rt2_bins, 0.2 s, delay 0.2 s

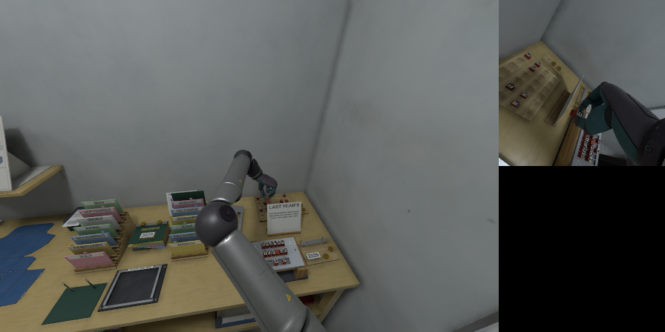R 620 17 230, -17 -1 -99, 7 -100 0, 2, tips 15 35 124, 16 59 125, 7 45 63, -11 42 56, -22 42 51. Base. Camera 32 149 784, 84 -6 -54, -7 -100 0

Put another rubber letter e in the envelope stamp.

0 95 132 116 128 128 128 255 128 128 128 128 128 128 128 128 128 128 128 128 128 128 128 128 128 128
